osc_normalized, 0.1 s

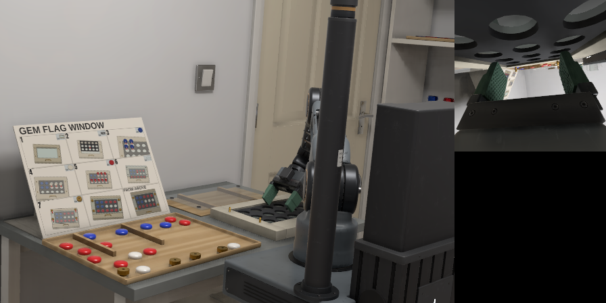R 456 -272 55, -2 70 -71, -100 -3 0, 80. Base. Camera -876 1197 561, 72 -67 -18, -67 -74 7

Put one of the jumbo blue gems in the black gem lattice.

[0.032, 0.101, 0.062, -0.054, -0.021, 0.050, 0.08, 0.000, 0.000, 0.000]
